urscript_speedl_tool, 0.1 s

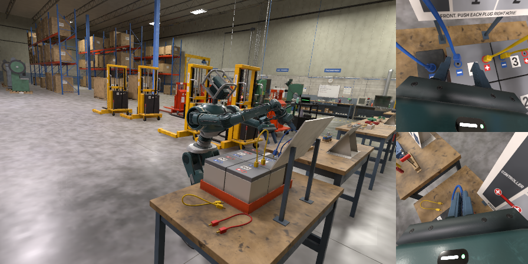R 620 231 1360, 73 66 20, 27 0 -96, 6. L 508 337 1380, 27 77 -58, -92 2 -39, 50. Base. Camera 665, 2 22 98, 100 -7 0

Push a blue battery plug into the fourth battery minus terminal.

speedl(in_tool([-0.013, 0.023, 0.014, 0.00, 0.00, 0.00]), a=5) # right
rq_move(254) # right
speedl(in_tool([-0.015, -0.022, 0.158, 0.00, 0.00, 0.00]), a=5) # left
rq_move(139) # left
set_base([0.000, 0.000, 0.00])
